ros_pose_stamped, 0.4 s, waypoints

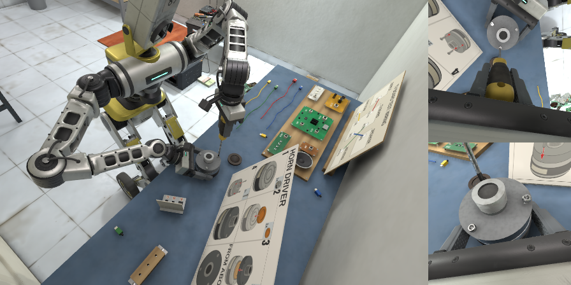R 440 -51 804, 57 65 -50, 75 -66 0, 92. L 456 -14 993, 0 -1 -100, -91 42 0, 32. Base. Camera 749 -440 1538, -39 51 -77, 71 69 10
right_pose: {position: {x: 0.4398, y: -0.0510, z: 0.8044}, orientation: {x: -0.788, y: -0.358, z: -0.457, w: 0.207}}
right_gripper: {position: 0.0923}
left_pose: {position: {x: 0.4561, y: -0.0142, z: 0.9934}, orientation: {x: 0.540, y: -0.841, z: 0.003, w: 0.000}}
left_gripper: {position: 0.0321}
base: {forward: 0.0000, left: 0.0000, turn_left: 0.000}

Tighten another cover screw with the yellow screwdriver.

right_pose: {position: {x: 0.4396, y: -0.0504, z: 0.8044}, orientation: {x: -0.787, y: -0.359, z: -0.457, w: 0.208}}
right_gripper: {position: 0.0881}
left_pose: {position: {x: 0.4558, y: -0.0138, z: 0.9899}, orientation: {x: 0.576, y: -0.818, z: 0.003, w: 0.000}}
left_gripper: {position: 0.0176}
